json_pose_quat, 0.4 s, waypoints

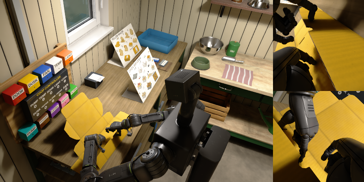R 477 -22 54, 23 11 -97, 87 41 26, 32, tips 13 9 91, 13 70 92, 5 37 63, -9 34 56, -18 33 50. L 505 70 11, 18 2 -98, -13 99 0, 61, tips 13 11 103, 13 -89 103, 5 -37 63, -9 -34 56, -18 -33 50. Base. Camera -116 712 1210, 39 -66 -64, -83 -55 6
{"right": {"position": [0.477, -0.022, 0.054], "rotation": [0.068, 0.531, 0.837, 0.110], "gripper": 0.032, "thumb": [0.013, 0.009, 0.091], "index": [0.013, 0.070, 0.092], "middle": [0.005, 0.037, 0.063], "ring": [-0.009, 0.034, 0.056], "little": [-0.018, 0.033, 0.050]}, "left": {"position": [0.505, 0.070, 0.011], "rotation": [0.092, -0.067, 0.993, 0.005], "gripper": 0.061, "thumb": [0.013, 0.011, 0.103], "index": [0.013, -0.089, 0.103], "middle": [0.005, -0.037, 0.063], "ring": [-0.009, -0.034, 0.056], "little": [-0.018, -0.033, 0.050]}, "base": [0.000, 0.000, 0.000]}

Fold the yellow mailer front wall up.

{"right": {"position": [0.445, -0.026, 0.060], "rotation": [0.069, 0.531, 0.837, 0.110], "gripper": 0.030, "thumb": [0.011, 0.010, 0.090], "index": [0.013, 0.069, 0.092], "middle": [0.005, 0.036, 0.063], "ring": [-0.009, 0.034, 0.055]}, "left": {"position": [0.503, 0.072, 0.001], "rotation": [0.086, -0.069, 0.994, 0.006], "gripper": 0.046, "thumb": [0.023, 0.000, 0.106], "index": [0.015, -0.075, 0.107], "ring": [-0.009, -0.033, 0.056], "little": [-0.017, -0.033, 0.050]}}
